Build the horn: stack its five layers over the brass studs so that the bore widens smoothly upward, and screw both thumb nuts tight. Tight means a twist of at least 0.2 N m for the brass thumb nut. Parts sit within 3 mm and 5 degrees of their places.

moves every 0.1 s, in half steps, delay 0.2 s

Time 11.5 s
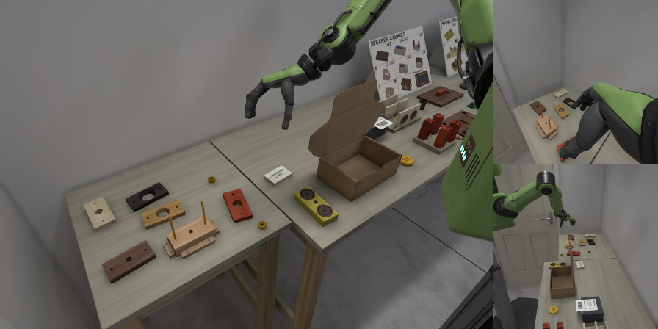C538 R504592404475587458409493540080t515499625i521594626m504594625r488595622e588504437

B495500584
R501498498 B496500584
B496500582
B495500580
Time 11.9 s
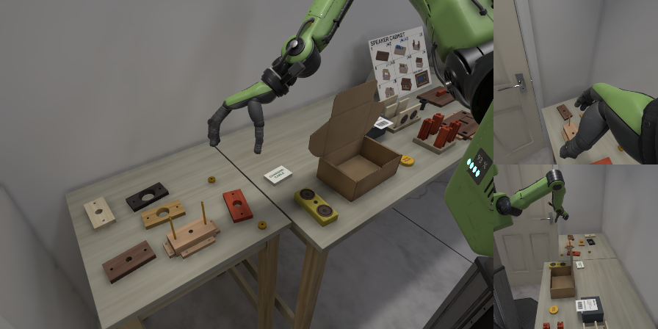C538 R488592376486587453401493516080t515499625i521594626m504594625r488595622e560504430

B495500578
B496500576
B496500572
B496500568
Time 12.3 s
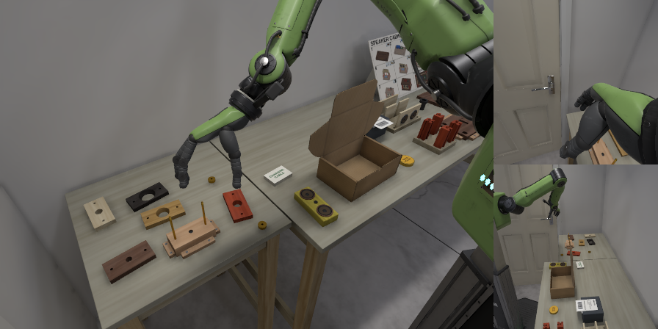C538 R479592347498587451401493492080t515499625i521594626m504594625r488595622e537504416

B496500563
B496500558
B497500552
B497500546
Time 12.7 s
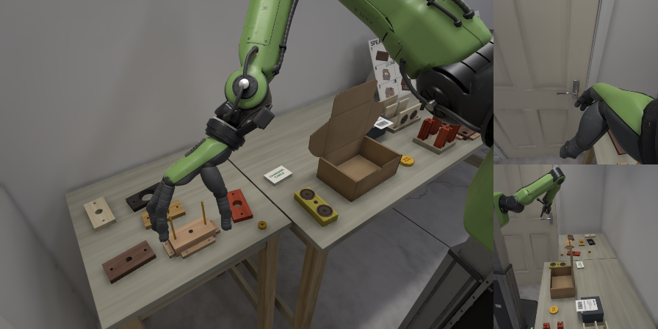C538 R477592322508587451404493472080t515499625i521594626m504594625r488595622e520504401

B497500540
R499500502 B498500534
B499500526
B499500519
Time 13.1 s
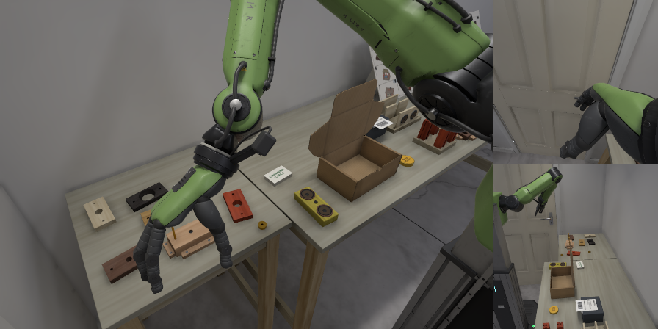C538 R479592306514587453408493460080t515499625i521594626m504594625r488595622e511504390

B499500512
R502500501
B506500499
B517500494
